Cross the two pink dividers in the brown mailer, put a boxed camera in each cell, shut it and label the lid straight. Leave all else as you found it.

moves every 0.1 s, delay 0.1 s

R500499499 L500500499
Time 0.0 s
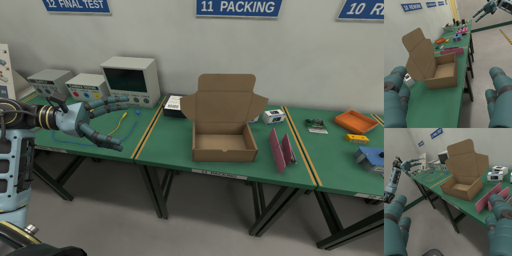C542 R599572284426518565567531568112t519434631i519566631m481566631r481434631e603605197 L453570332596522515508530405112t519566631i519434631m481434631r481566631e402607265

B502498505
B507492519
B514485537
B520480553
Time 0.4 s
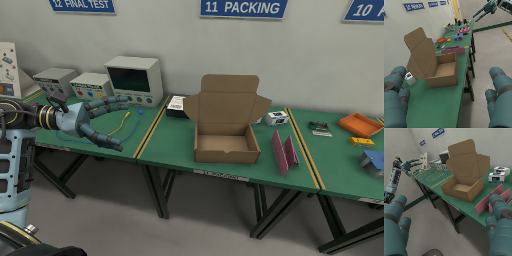C542 R599571284426519565567531568112t519434631i519566631m481566631r481434631e605605198 L453570332596522516508530405112t519566631i519434631m481434631r481566631e403607266

R503502501 L503499501 B523477562
B524476564
B522477559
B518482548
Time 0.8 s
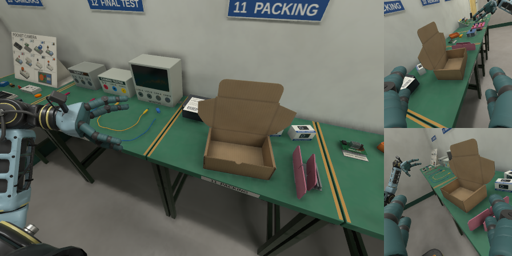C542 R599572284426519564567532568112t519434631i519566631m481566631r481434631e603605197 L453570332596523516508530405112t519566631i519434631m481434631r481566631e402607265

B512488532
B505495514
hold
hold
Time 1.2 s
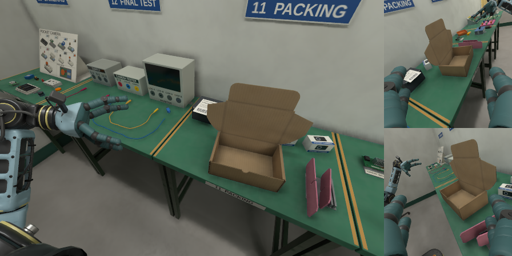C542 R599572284426518564567532568112t519434631i519566631m481566631r481434631e603605196 L453570331596522516508530405112t519566631i519434631m481434631r481566631e402607265

hold
hold
hold
hold
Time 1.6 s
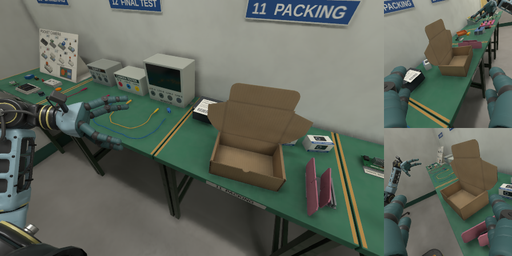C542 R599572284426519564567532568112t519434631i519566631m481566631r481434631e603605197 L453570332596522515508530405112t519566631i519434631m481434631r481566631e402607265

hold
R499500502500501500500t500506500i500494500m500494500r500506500
R500502506499502499500t500512500i500488500m500488500r500512500
R500504513497504498500t500511500i500489500m500489500r500511500
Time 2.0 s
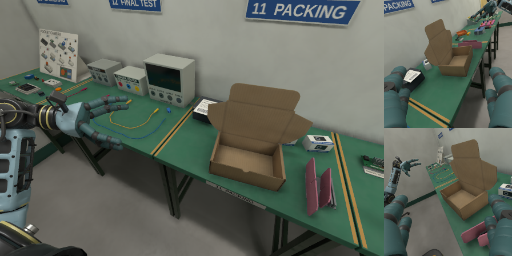C542 R599572285426519565567532567103t519441632i519560632m481560632r481440632e604605197 L453570332596522516508530405112t519566631i519434631m481434631r481566631e402607265

R500506520495505497500t500511500i500489500m500489500r500511500
R500509529494508496500t500511500i500489500m500489500r500511500
R501512536492510496500t500511500i500489500m500489500r500511500
R503514541491511495500t500511500i500490500m500490500r500510500
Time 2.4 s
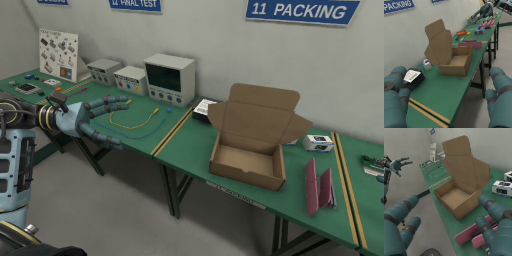C542 R599575294432526569573533560076t519455631i519547632m481547632r481453632e607602199 L453570332596522516508530405112t519566631i519434631m481434631r481566631e402607265

R504514543491512495500t500511500i500490500m500490500r500510500
R505515544491512494500t500511500i500489500m500489500r500511500
R505516543491513494500t500512499i500489499m500489499r500511499
R505516542490514494500t500512499i500489499m500489499r500511499
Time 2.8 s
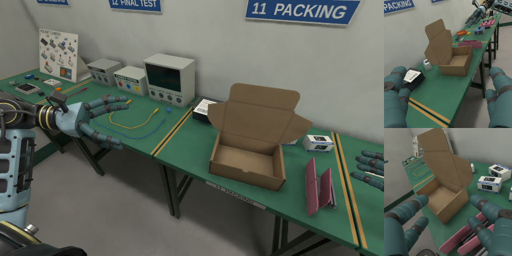C542 R601580308443537573582534547049t519469631i519535631m481535631r481465631e613596203 L453570332596522516508530405112t519566631i519434631m481434631r481566631e402607265

R504516539489515493500t500512500i500488500m500488500r500512500
R502515533488516493500t500510500i500488500m500488500r500512500
R501515526487517492500t500504500i500489500m500489500r500511500
R499514518487518492500t500503500i500495500m500495500r500505500
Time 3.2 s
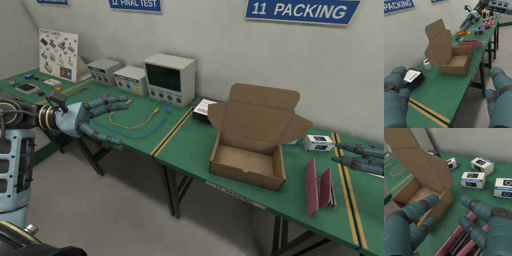C542 R602586320458551575590533528023t519481631i519521631m481521631r481479631e619588209 L453570332596522516508530405112t519566631i519434631m481434631r481566631e402607265

R498514512487518492500t500501500
R496513507487518492500t500506499i500493498m500493498r500507498
R495512503487518492500t500501500i500499500m500499500r500501500
R494511499487518492500t500504499i500493498m500493498r500507498
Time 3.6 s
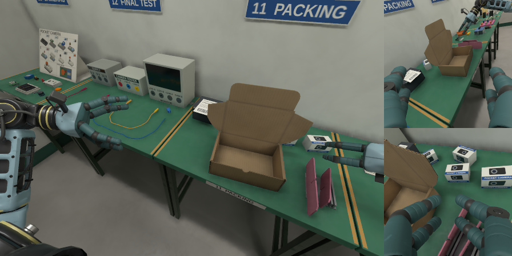C542 R601591324478566572596527504015t519485631i519516630m481516630r481484630e622583213 L453570332596522516508530405112t519566631i519434631m481434631r481566631e402607265

R493510496487518492500t500498501i500501501m500501501r500499501
R493510494487518492500
R493510494487518492500
R493510494487518492500t500499500
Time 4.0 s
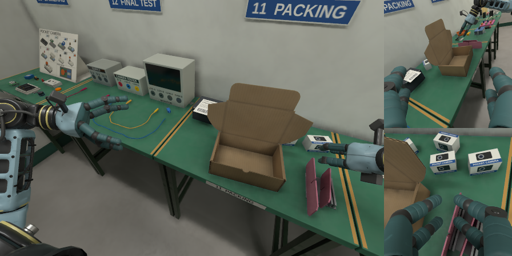C542 R599595322499577564597517481017t519484631i519516631m481516631r481484631e622582220 L453570332596522516508530405112t519566631i519434631m481434631r481566631e402607265

R493511494487517492500
R493511494488516493500
R494512495489514493500
R496514497491511495500
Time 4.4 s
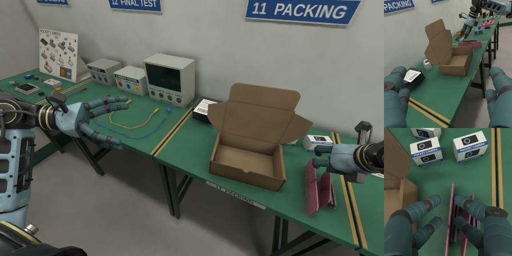C542 R598599320516584551592505462017t519483631i519517631m481517631r481483631e619584229 L453570332596522516508530405112t519566631i519434631m481434631r481566631e402607265

R498516500493508496500
R500516501
R501513502
hold
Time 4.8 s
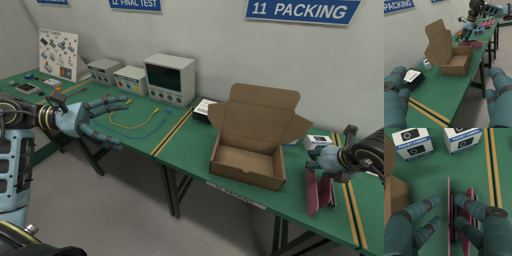C542 R598604321522587545590500456017t519483631i519517631m481517631r481483631e617586233 L453570332596522516508530405112t519566631i519434631m481434631r481566631e402607265

hold
R500501499
hold
hold
hold
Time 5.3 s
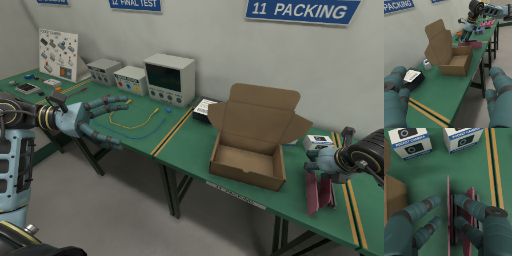C542 R598605321522587545590500456017t519483631i519517631m481517631r481483631e617586233 L453570332596522515508530405112t519566631i519434631m481434631r481566631e402607265

hold
hold
R500499498
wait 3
R501505499
R501510499
R502514499
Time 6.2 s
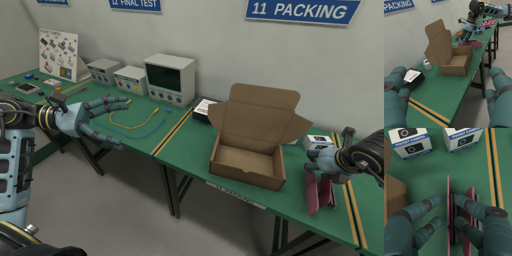C542 R598606321522587545590500456017t519483631i519517631m481517631r481483631e617586232 L453570332596522515508530405112t519566631i519434631m481434631r481566631e402607265

R502515500
R501511499
hold
hold
